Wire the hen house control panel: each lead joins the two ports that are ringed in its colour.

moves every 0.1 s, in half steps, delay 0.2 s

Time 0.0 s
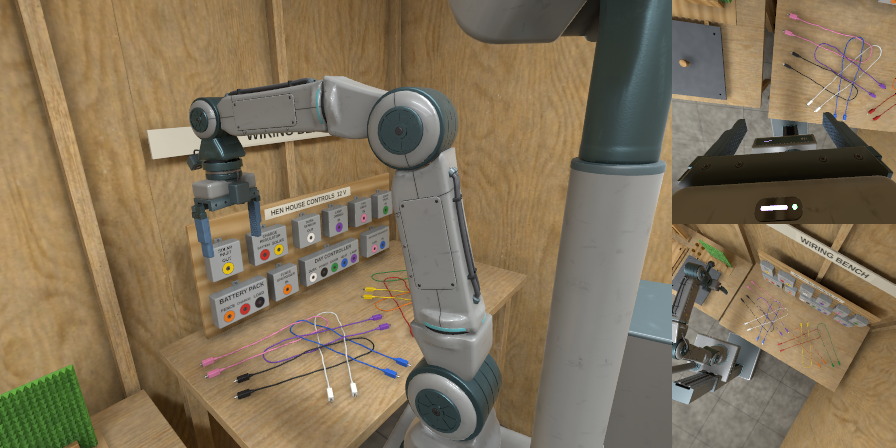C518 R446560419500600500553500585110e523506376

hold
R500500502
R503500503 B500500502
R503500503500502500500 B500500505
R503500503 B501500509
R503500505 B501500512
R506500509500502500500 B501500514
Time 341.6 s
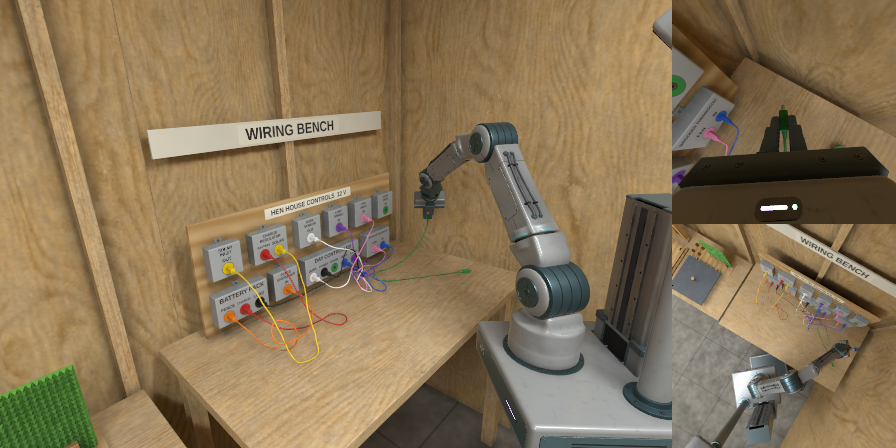C518 R581610608503582558600500495011e602526496

R452488514500440500500
R452488514500440500500
R450488515500440500500
R447492520500442500500
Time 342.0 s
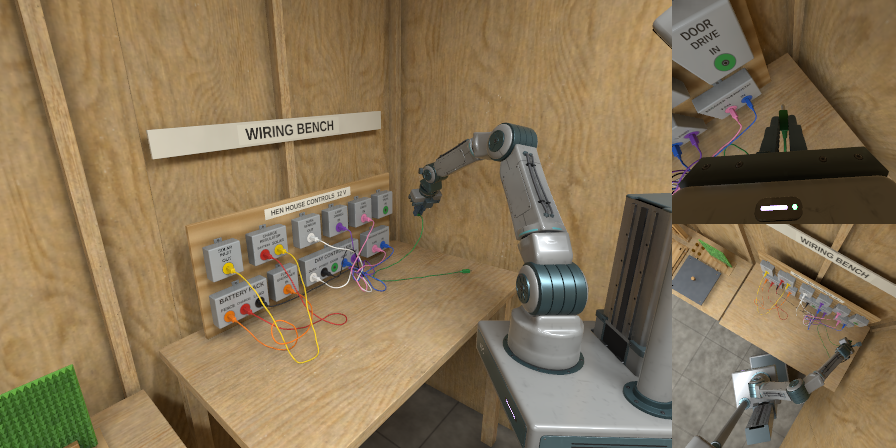C518 R572607610482582555595500531012e613529500

R440500534500452500500
R435508543500466500500
R444514541500480500500
R460514531
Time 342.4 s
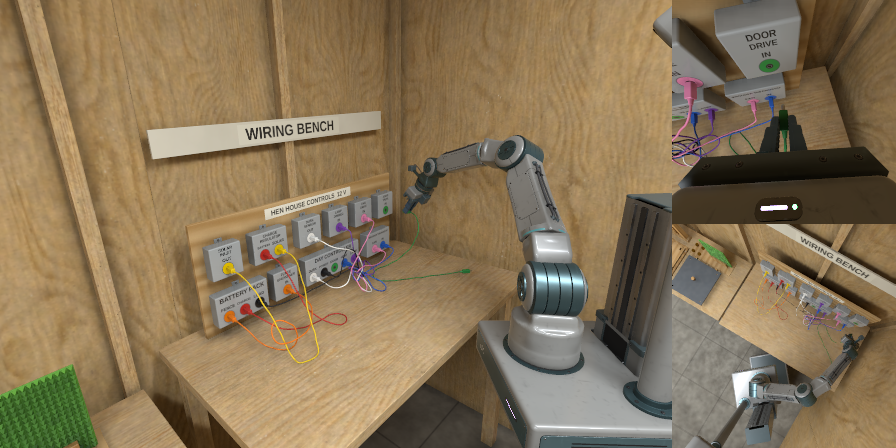C518 R560606616461582543574500567012e619544513

R484506517
R493502506
hold
hold
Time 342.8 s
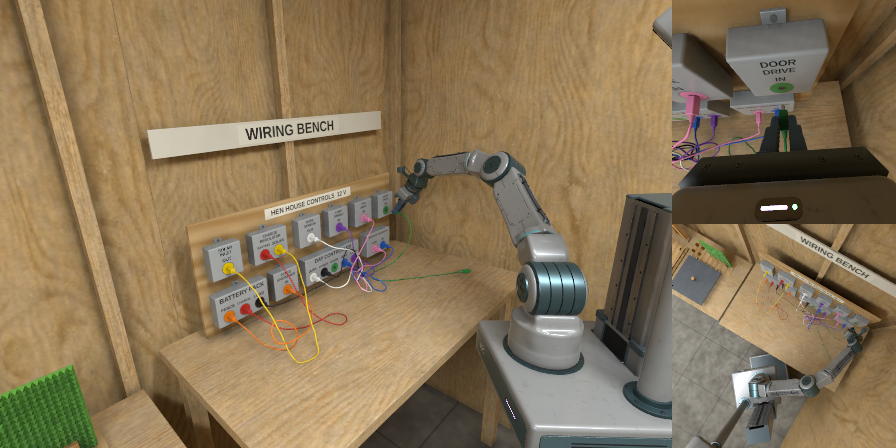C518 R553608621459582541570500571012e614551517

R499500502
R495498505
R492498508
R492498508
R492500508
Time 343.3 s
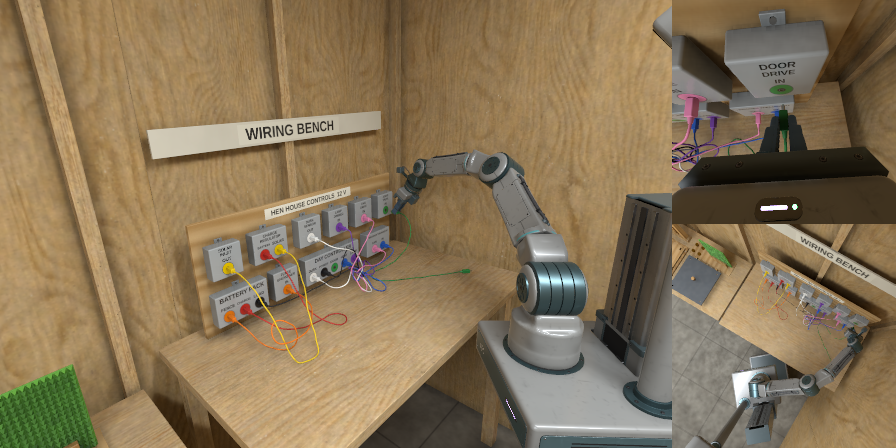C518 R553608622459582541570500571012e613552518

R492500508
R492500508
R492498508
R490498509
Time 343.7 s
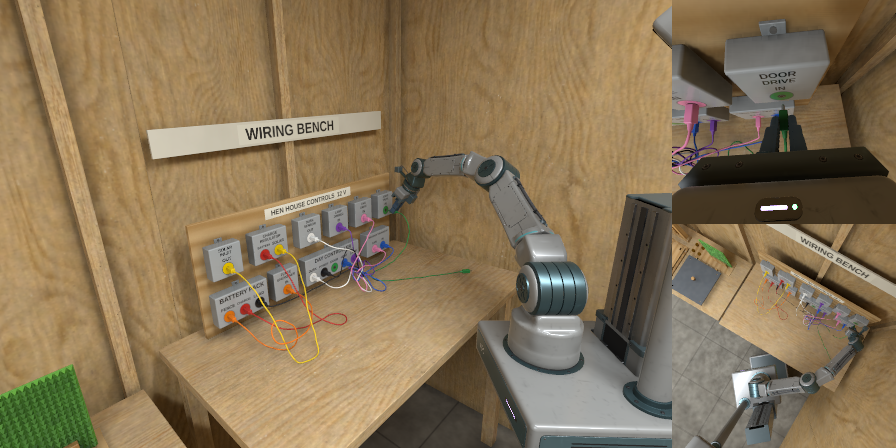C518 R551608623459582541570500571012e611554519

R490500509
R490502509
R492500508
R492498508
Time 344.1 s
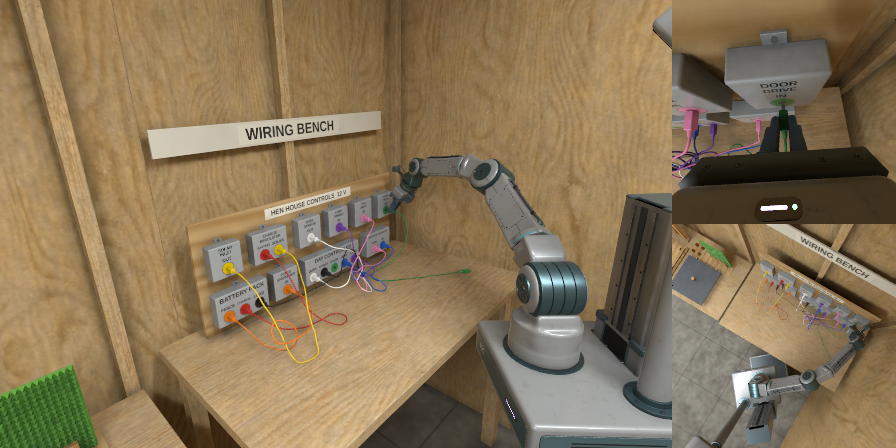C518 R549608625459582541570500571012e608557521

R490498511
R489498513502500501500
R485498516
R484500518
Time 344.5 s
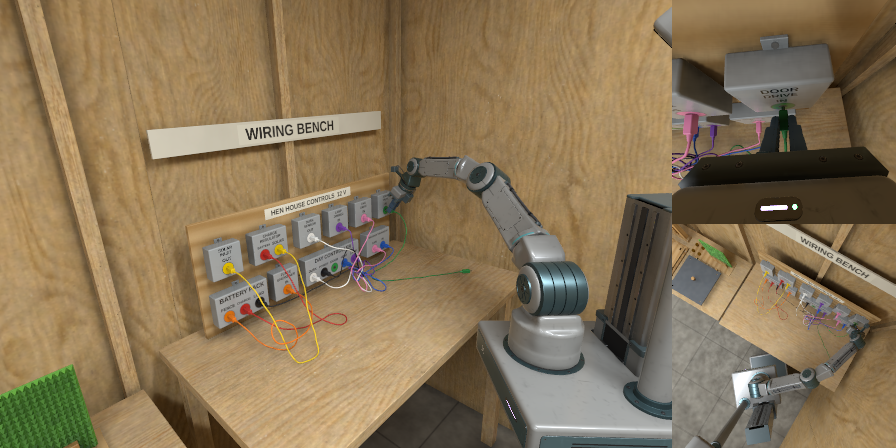C518 R548608626460582540570500571011e606559522

R483500521
R481500521
R499502502500500500500
R499500502502500501500
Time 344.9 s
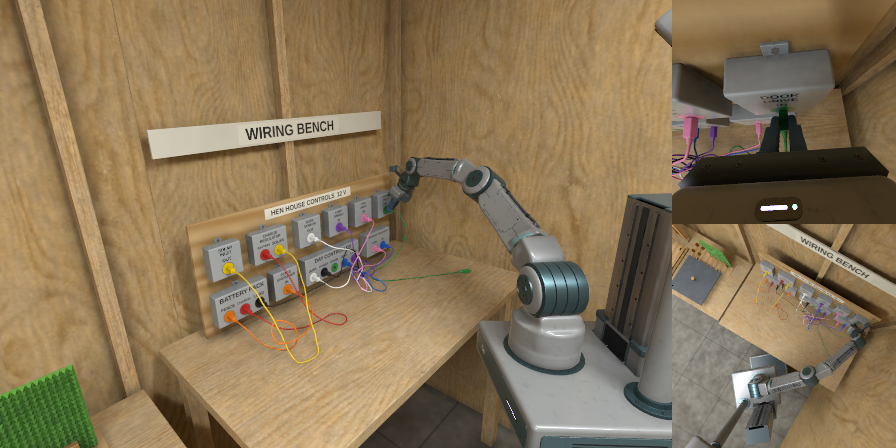C518 R547608627460583539570500572012e603562523

hold
hold
hold
hold
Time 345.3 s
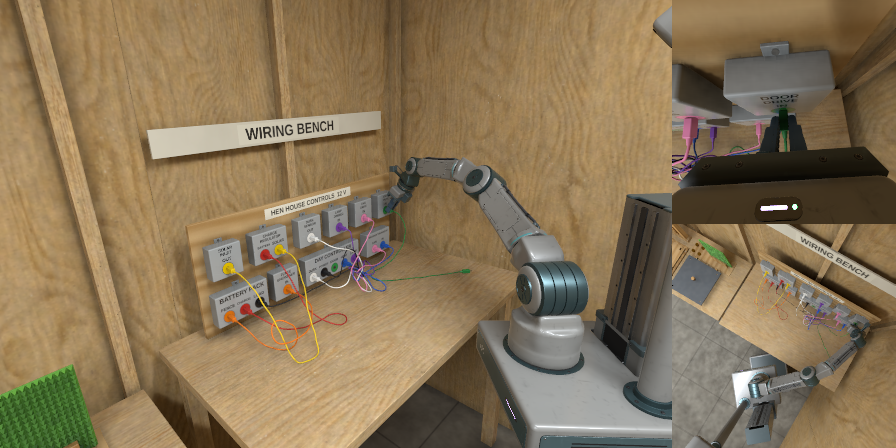C518 R547608627459582540570500572011e604560522

R497500503502500501500
R498500500
R501498498
R501498498502500501500
hold
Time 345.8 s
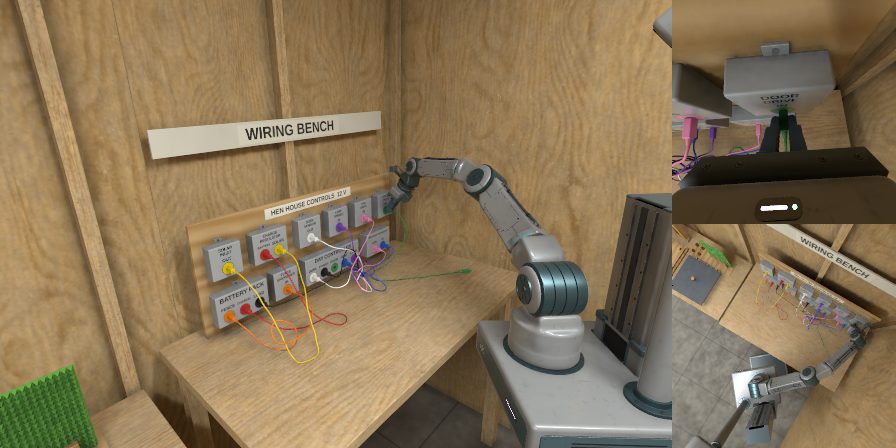C518 R547608627459582540570500571011e605559522

R501498498
hold
hold
R501498498500500500519
hold
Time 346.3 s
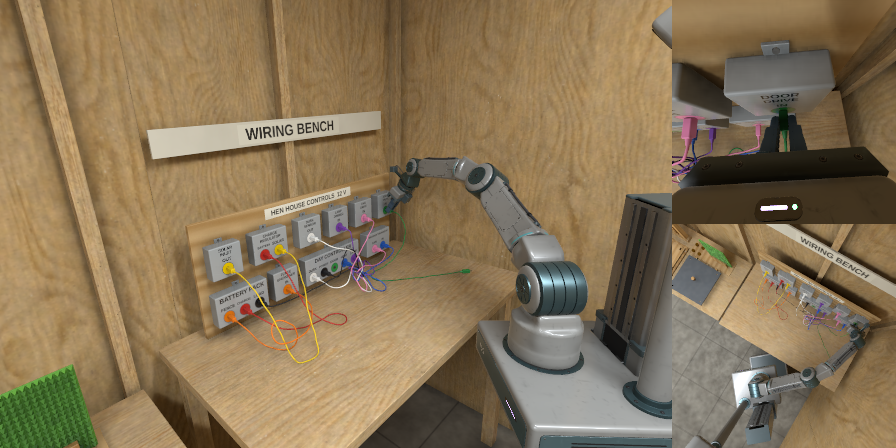C518 R547608627459581541570499571011e606559521

hold
hold
R503492497
R508474492
R521456478500502500500
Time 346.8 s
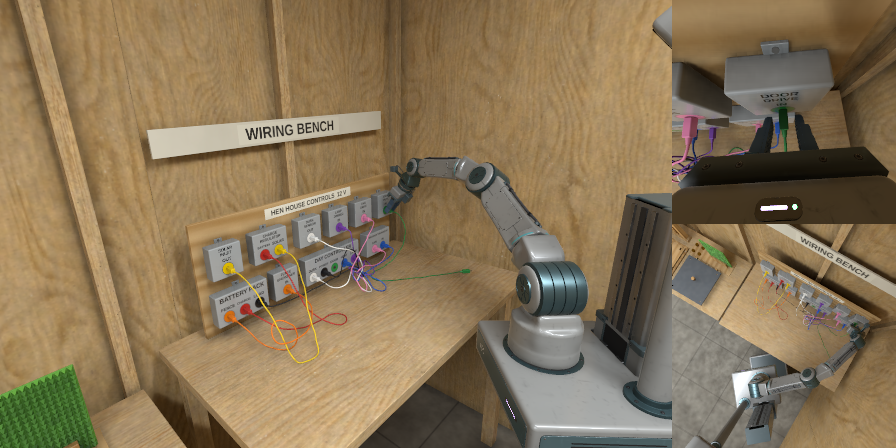C518 R548608627459581541570499571030e606558521

R538448462
R554460451500514500500
R562488451498534500500
R559516456498550500500
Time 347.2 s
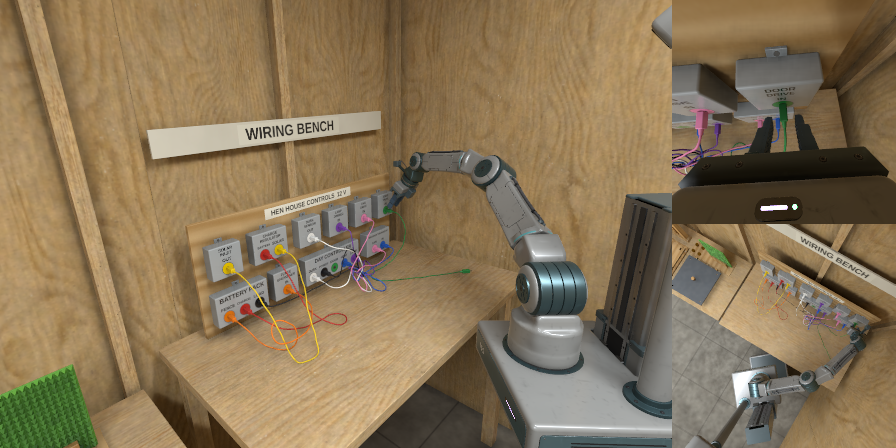C518 R553599622459581542571499570030e613546515

R557528463498556500500
R553532466500556500500
R554532468500556500500
R554532468498558500500
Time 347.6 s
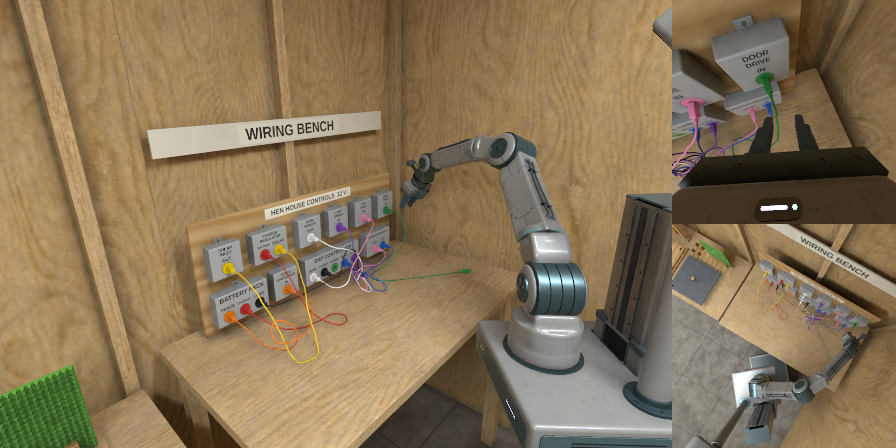C518 R564601614473582551588500547030e614534505

R556532467498558499500
R554532468498558499500
R554532470500558500500e445490479
R554532470500558500500
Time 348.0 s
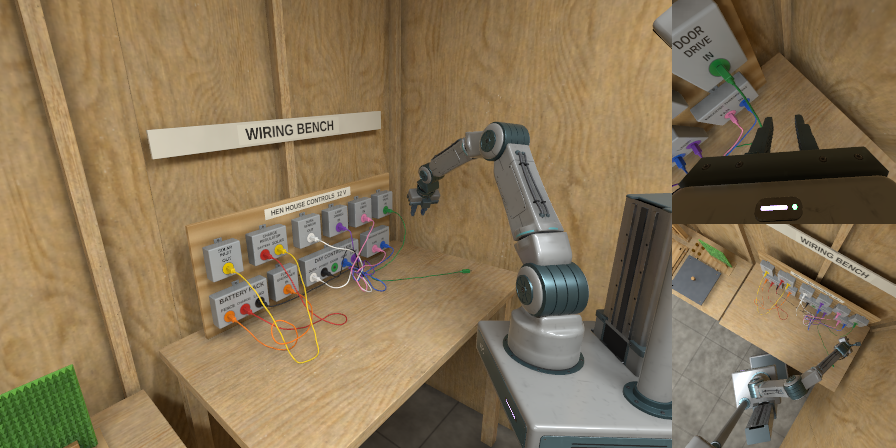C518 R576609607497582557600500505030e600525495

R556532469500558500500
R554532468500558500500
R554532468500558500500
R556534467498558500500
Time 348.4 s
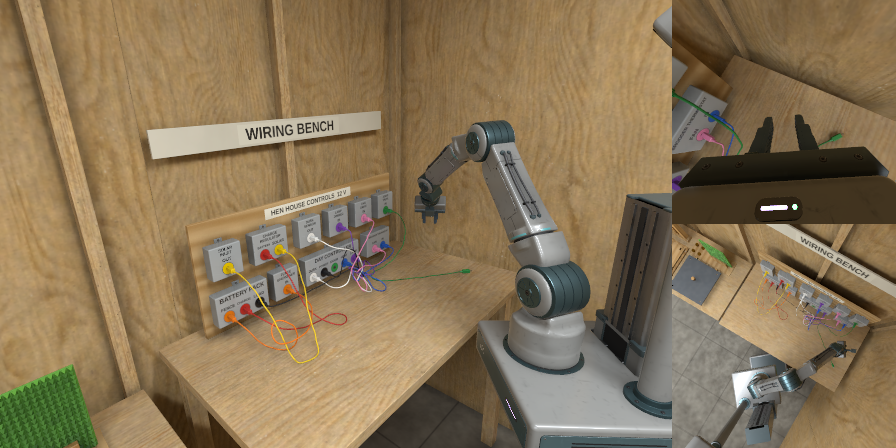C518 R587615601520582554594500465030e590525493

R554534468498558500500
R554534468500558500500
R554532468500558498500
R554532468500558500500
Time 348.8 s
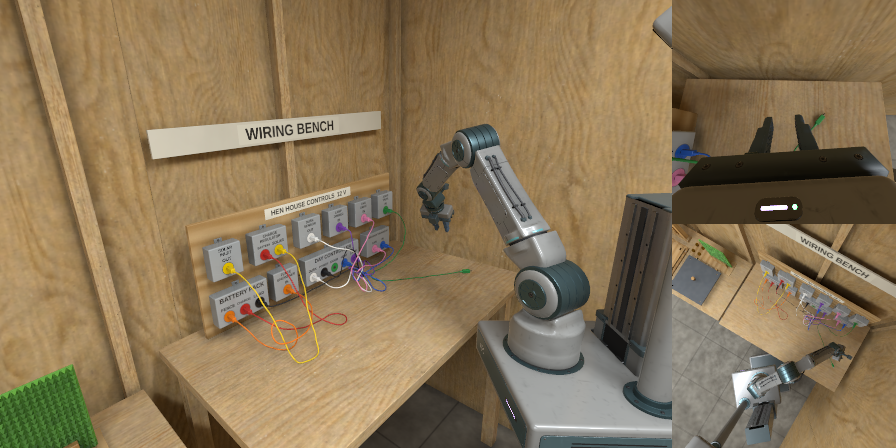C518 R598622594539582541573500431030e583529495

R552534468500556500500e493530529
R552542468500556500500
R552558470498556500500
R546574476498546500500
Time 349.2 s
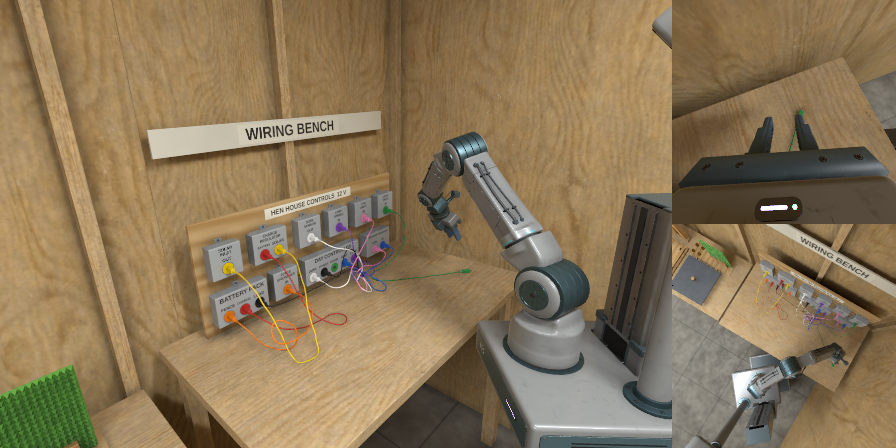C518 R608628589551582526545500411030e581534498

R531584482500532500500
R516574490500518500500
R505558495
R502536500
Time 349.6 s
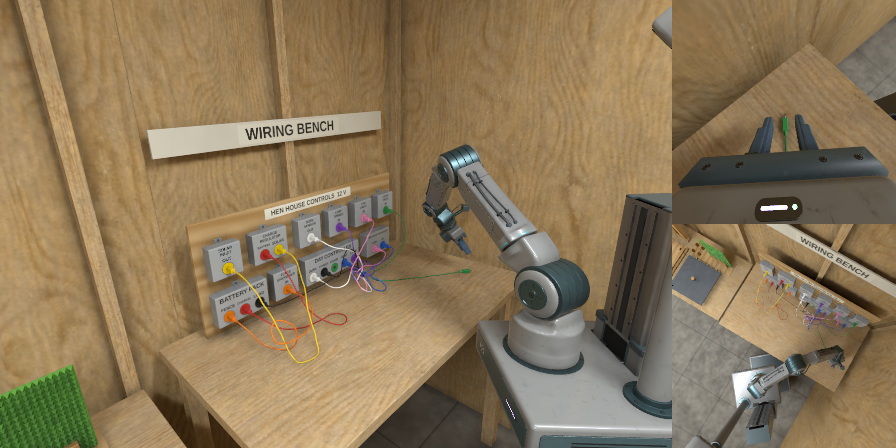C518 R617643584557582507512500401030e579546508

hold
hold
hold
R500500500
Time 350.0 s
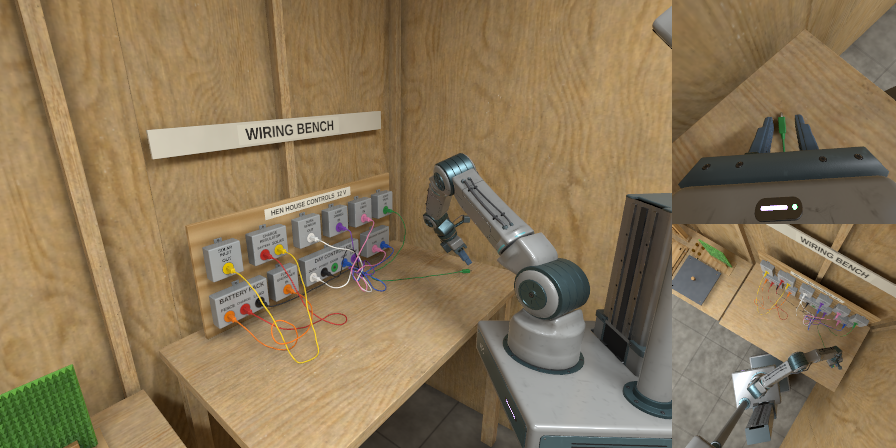C518 R618650583557582505510499401030e578549510

hold
R502504500
R500508500
R500512500500498500500
R499512502
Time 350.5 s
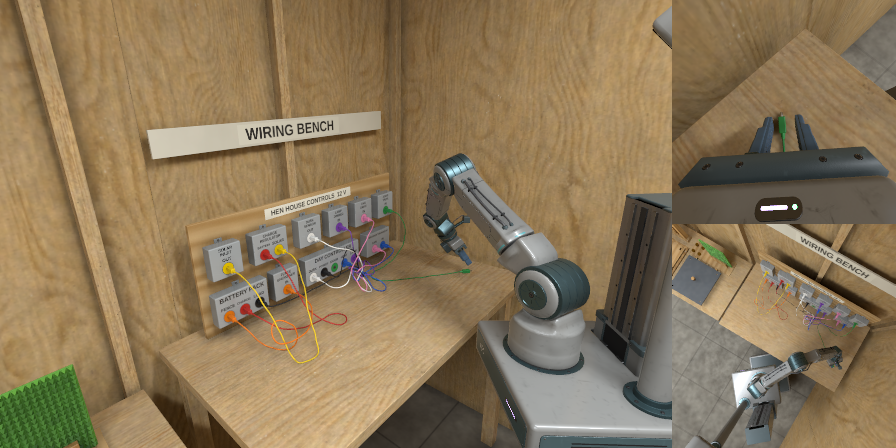C518 R618650583557582506511499401030e578549510

R499510502502498500500
R499510502502498500500
R498510500
R498510500500498500500
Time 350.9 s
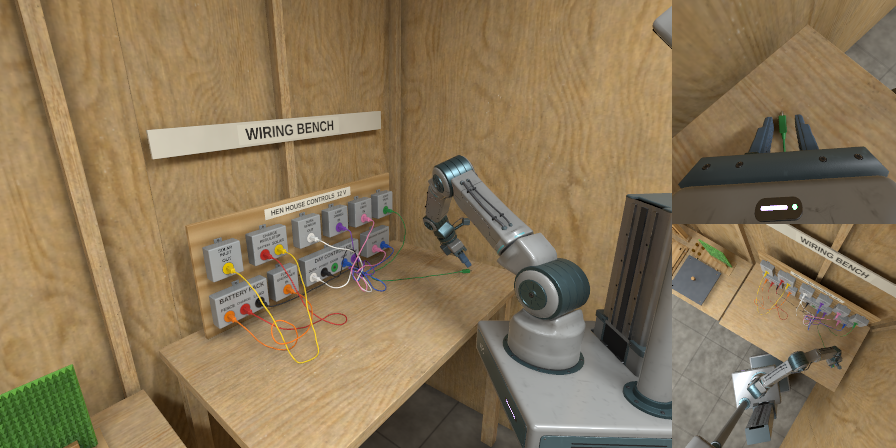C518 R617652584557582507512500401030e578550510

R499510502500498500500
R499512502
R500512502500498500500
R500510500500498500500
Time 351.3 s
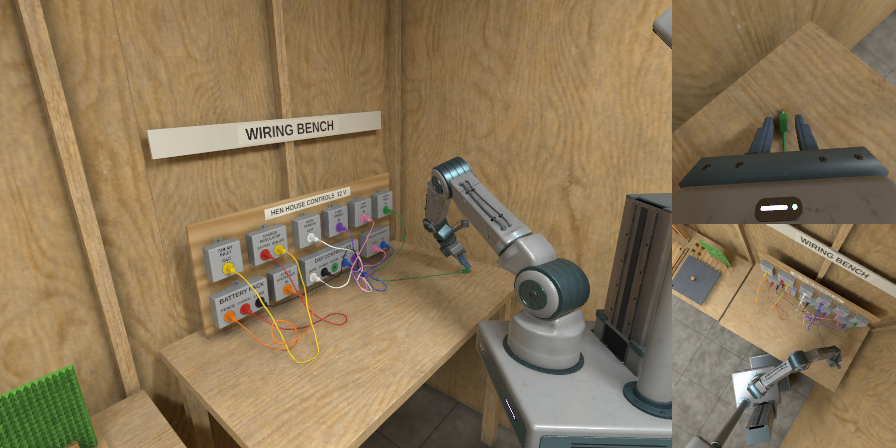C518 R617655584557582508513500401030e577552511

R500510500
R498510500
R500512500
R500512500
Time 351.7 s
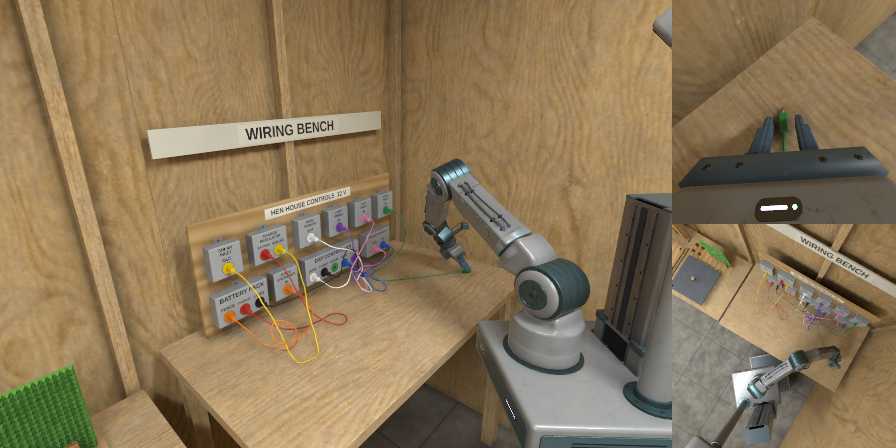C518 R617657584557582508514500401030e577553512

R500512500
R500512500
R498510500
R500506498
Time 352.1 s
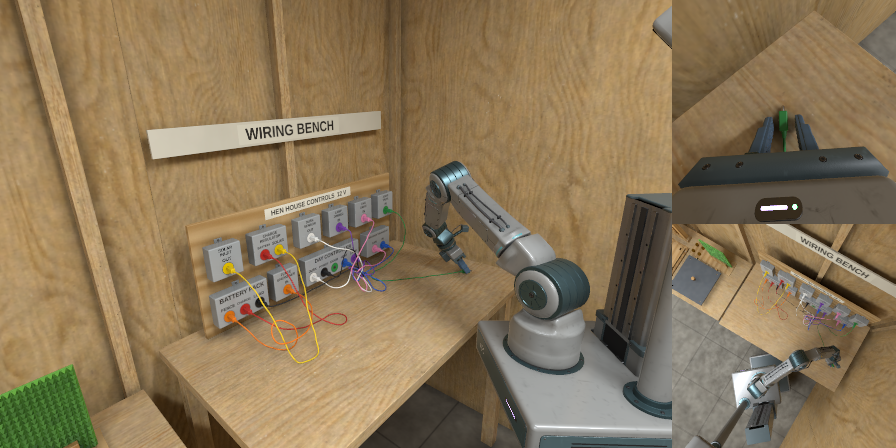C518 R617660584557582508514500401030e576554512

R498504500
R500506500
R500506500e505502503
R500500500
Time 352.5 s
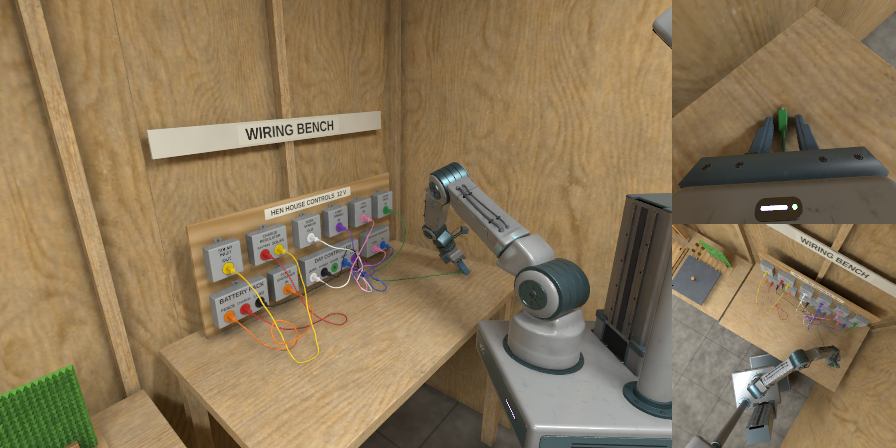C518 R617661584557582508514500401031e576555513

hold
hold
hold
hold
hold
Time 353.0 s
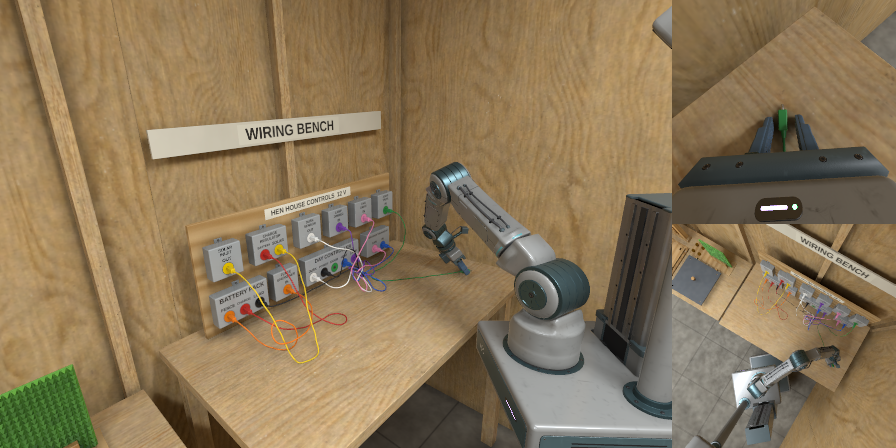C518 R617661584557582508514500401030e577555513

R502500500500500500469
hold
hold
hold
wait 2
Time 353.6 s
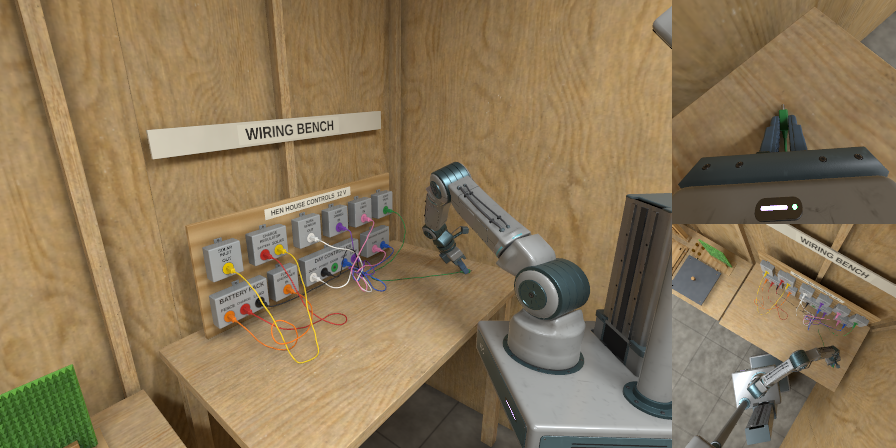C518 R617661584557582508514500401011e577555513

R500482500
R498460500500498500500
R495430497500496500500
R490414492500492500500
R471408483500480500500
R451412471500466498500
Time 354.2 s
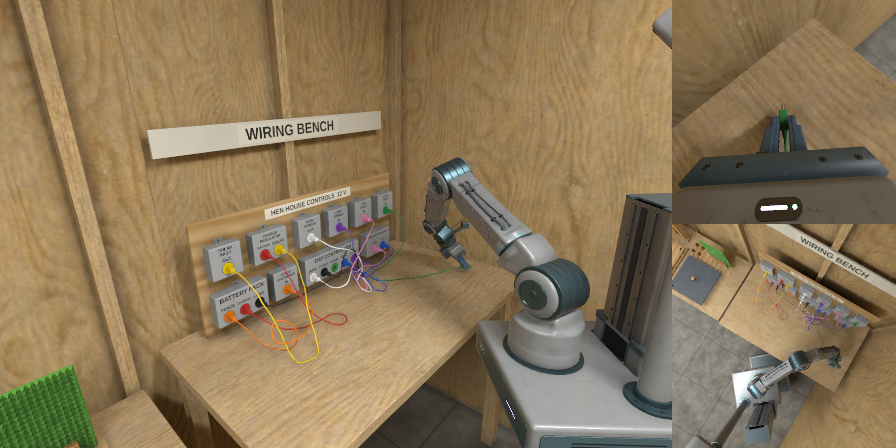C518 R616651584557582509516500401011e578547508

R435422463500452498500
R428430458500446500500
R423436458500444500500
R421438456500444500500
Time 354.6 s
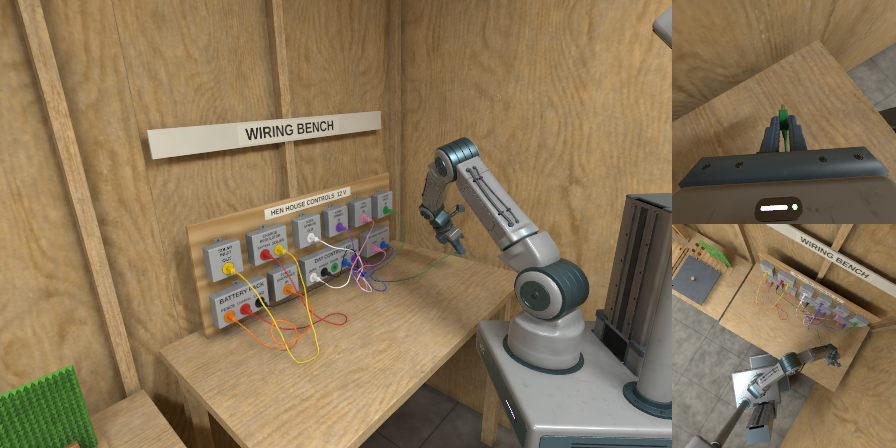C518 R606634578553582524541500409011e576530492

R419444457500442500500
R419448459500442500500
R416454461500444500500
R413460464500444498500
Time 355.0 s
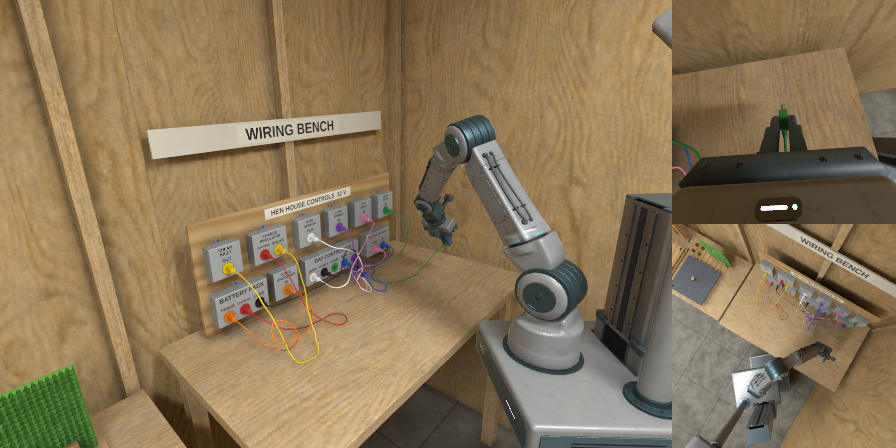C518 R590622569539582543574500432011e579518475

R411466465500444498500
R409470467498442500500
R407476468498442500500
R406480470500444500500
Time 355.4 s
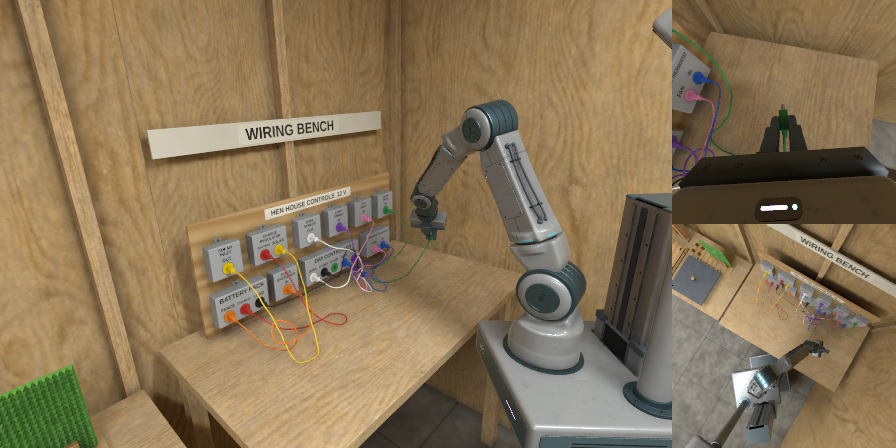C518 R573614562520581554594499466011e585511464

R403484469500444500500
R402484471500444500500
R404486471500442500500
R402486471500442500500
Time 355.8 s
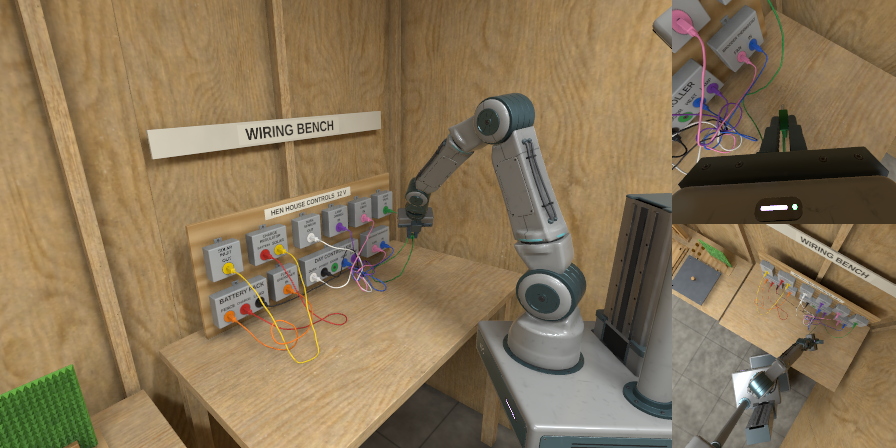C518 R556611556501582558600499500011e588509460

R400486474500442500500
R400488478500444500500e521506534
R399492493498450500500
R399494507498458500500
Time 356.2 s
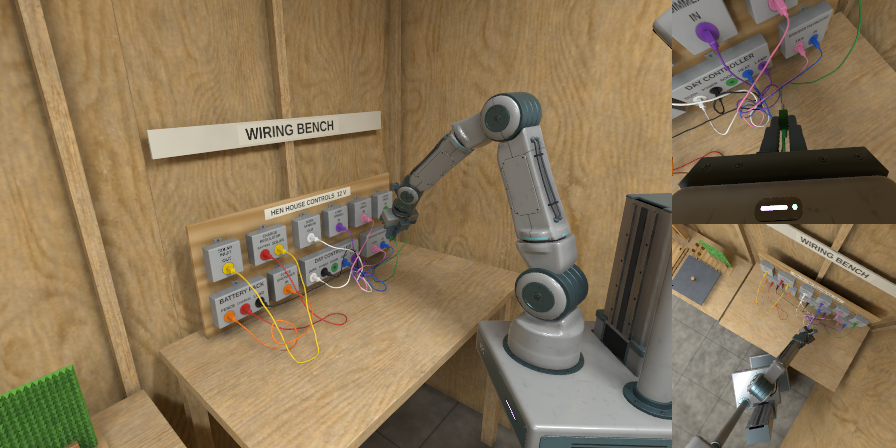C518 R534608550476582552590499543012e592509463

R405500522500470500500
R413504532500478502500
R422504540500486502500
R429506545500490500500
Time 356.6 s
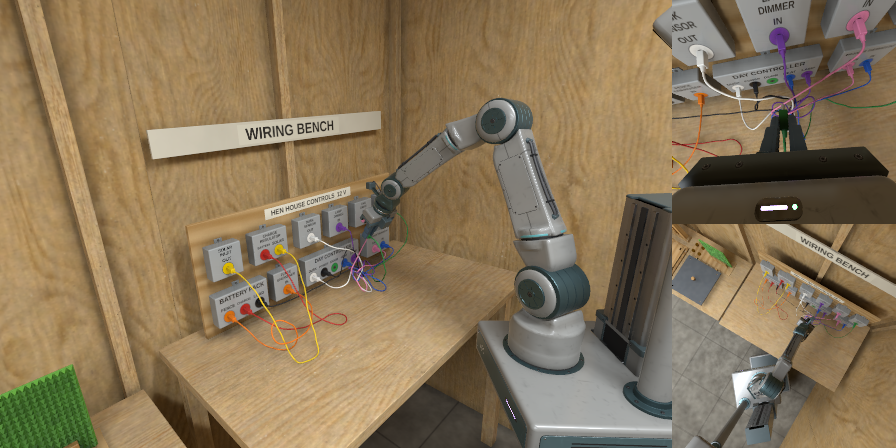C518 R514607552463582544576499565012e590514475

R436516541500492500500
R447528534500494500500
R467536525
R483534515502498501500
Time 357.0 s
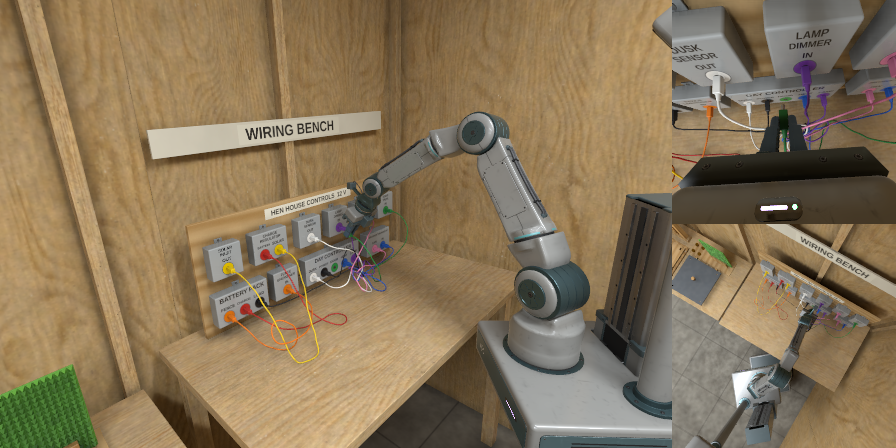C518 R501608559460582541571500570012e585521483

R495522505
hold
hold
hold
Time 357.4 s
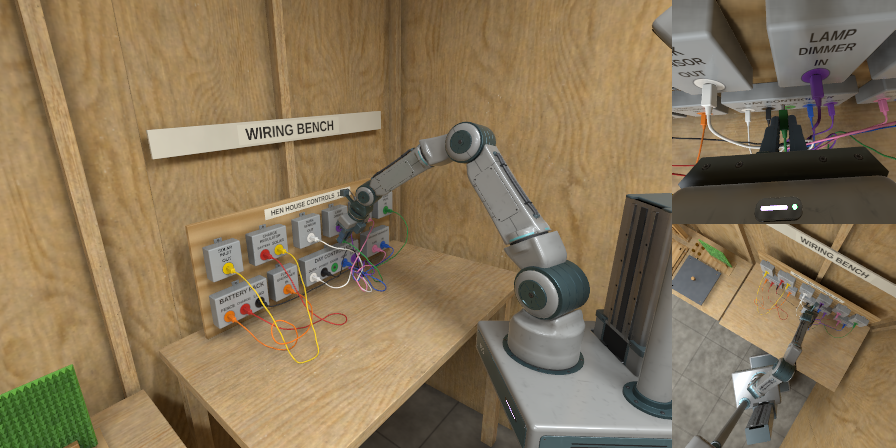C518 R497615563459582541570500572012e580525488

R499514504
R496530509
R497544513
R499546511
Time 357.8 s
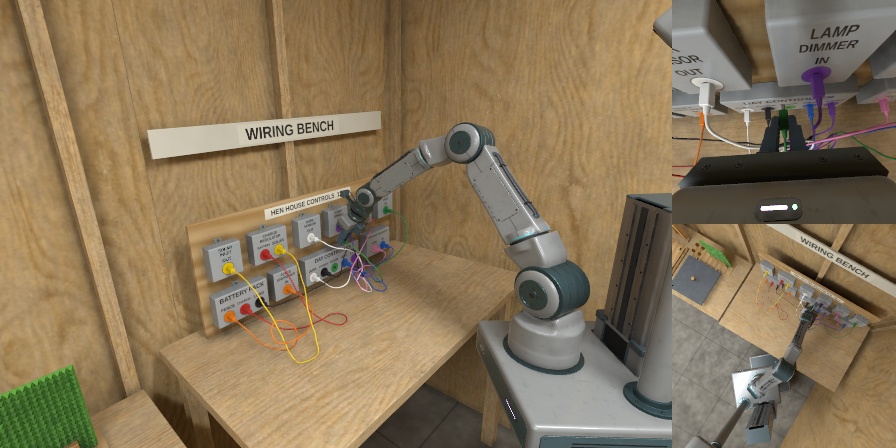C518 R496618563459582540570500572012e579527489

R500546508
R499546504
R503548503
R505546503
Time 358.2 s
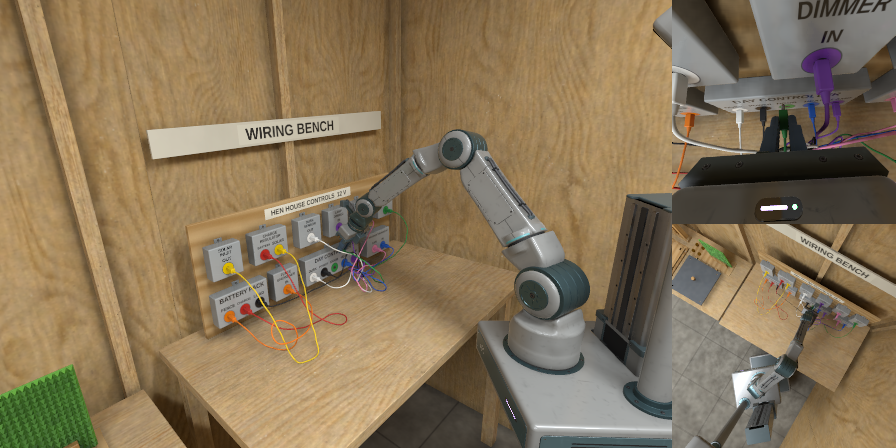C518 R496627565459582540570500572012e576531493

R505542503
R502538501
R500524500
hold
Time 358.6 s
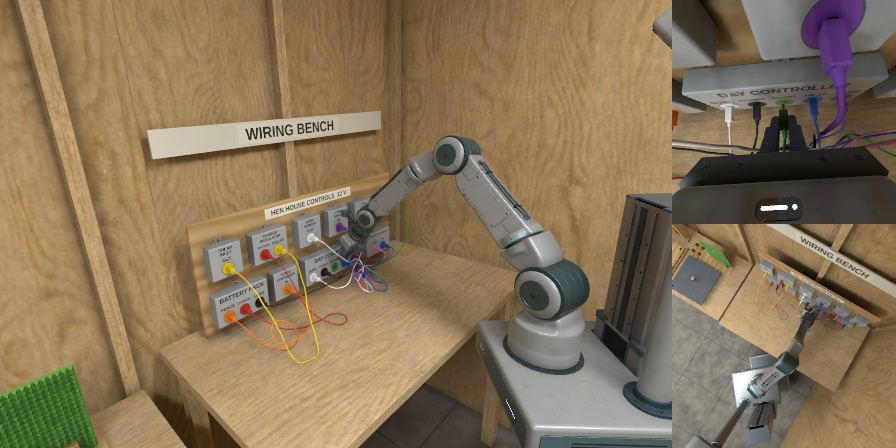C518 R497635566459582540570500572012e573534495

hold
hold
R500502502
R500508502
R500512502
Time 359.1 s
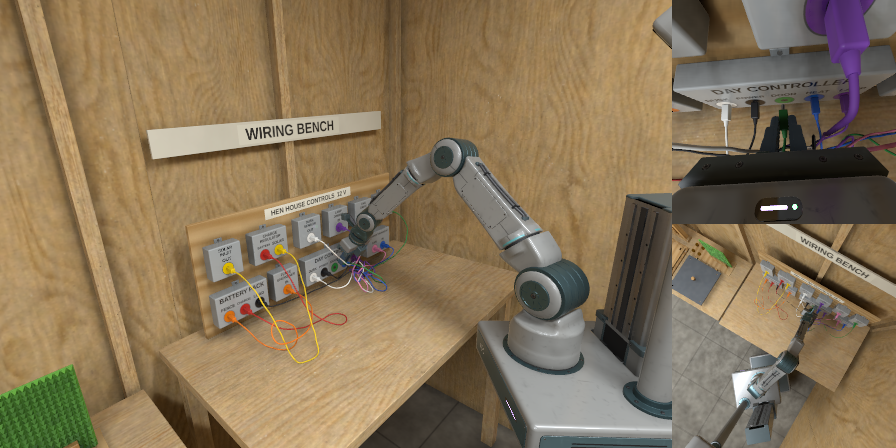C518 R497637566459582541570500572012e573535495

R500514500
R502512500
R502512500
R500512500
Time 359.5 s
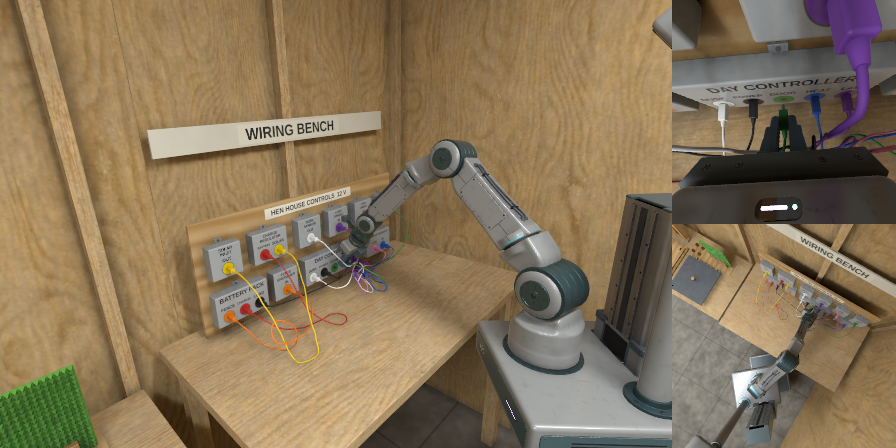C518 R497639566459582540570500572012e572536496

R500514500
R500514502
R500512502
R500512500
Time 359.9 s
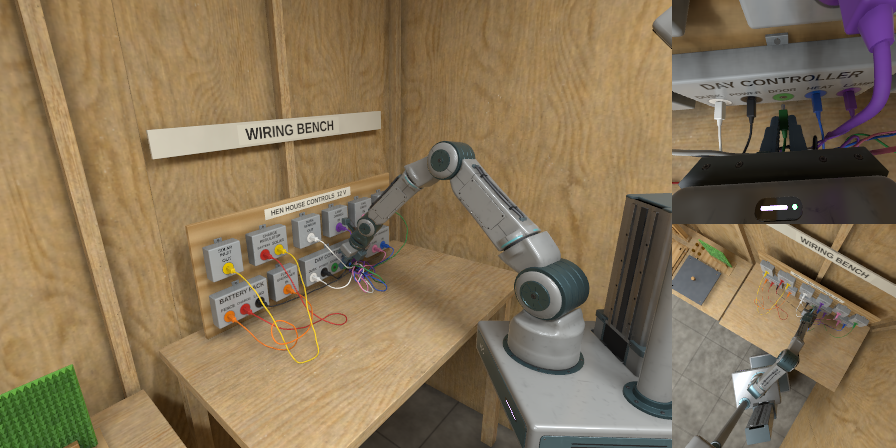C518 R497642566459582541570500572012e571537496

R500512500
R502514500
R500512502
R500510500
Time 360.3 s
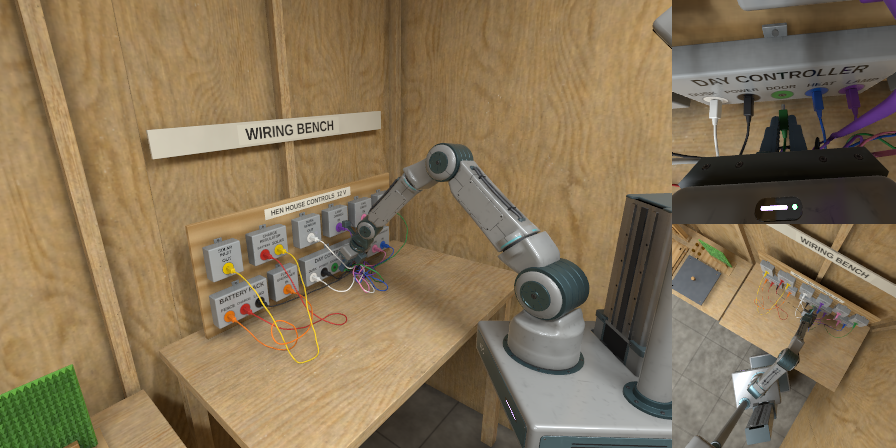C518 R497644566459582541570500572012e570538497

hold
hold
hold
R499500502
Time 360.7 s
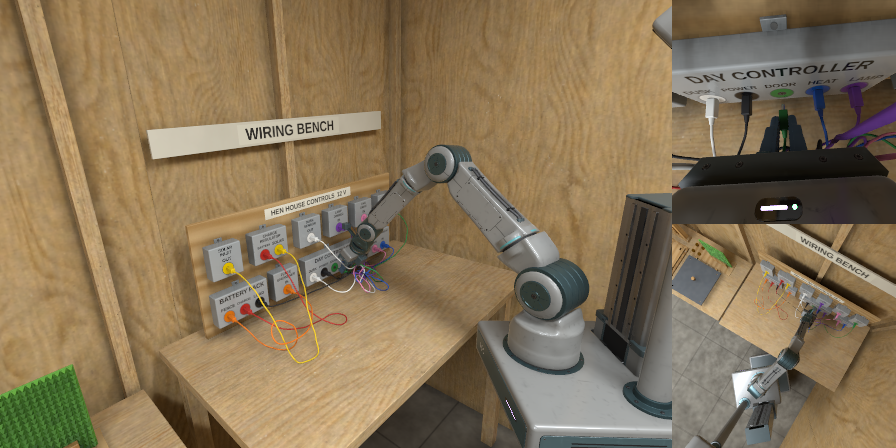C518 R497645566459582541570500572011e570539497

R495500505
R494500508
R492500508
R492500508
R490500509
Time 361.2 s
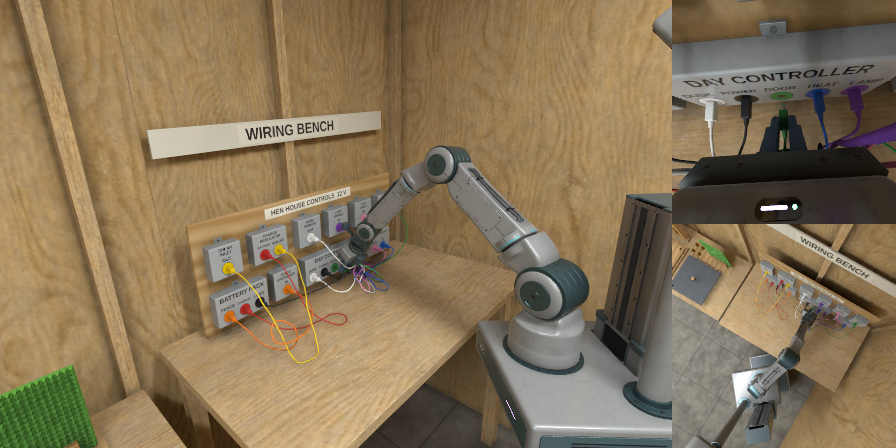C518 R496645567459582540570500572011e569539498

R490500509
R490500509
R492500508
R492500510500500498500
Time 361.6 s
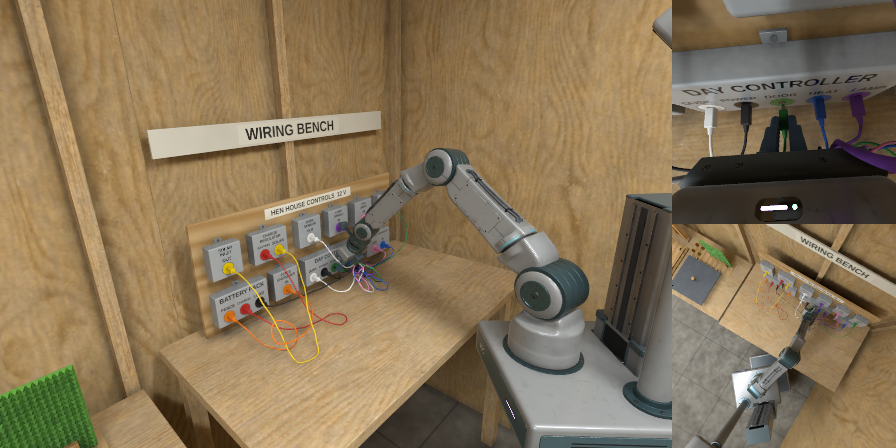C518 R494645569459582540570500572011e569541499

R490500511
R489500513500500500500
R487500514
R485500516
